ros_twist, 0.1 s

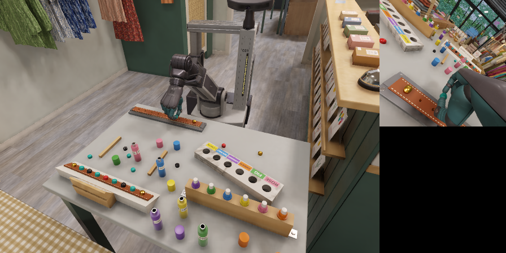R 548 -25 40, 0 0 -100, 100 -9 0, 0, tips 18 34 104, 19 61 104, 7 34 78, -8 30 70, -17 31 63. Base. Camera 1221 309 581, -73 -29 -62, -34 94 -5

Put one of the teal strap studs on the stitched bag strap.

twist: {linear: {x: -0.067, y: 0.082, z: -0.010}, angular: {x: 0.00, y: 0.00, z: 0.00}}
gripper: {position: 0.000}
thumb: {thumb_x: 0.000, thumb_y: 0.000, thumb_z: 0.000}
index: {index_x: 0.000, index_y: 0.000, index_z: 0.000}
middle: {middle_x: 0.000, middle_y: 0.000, middle_z: 0.000}
ring: {ring_x: 0.000, ring_y: 0.000, ring_z: 0.000}
little: {little_x: 0.000, little_y: 0.000, little_z: 0.000}
cmd_vel: {linear: {x: 0.000, y: 0.000}, angular: {z: 0.00}}
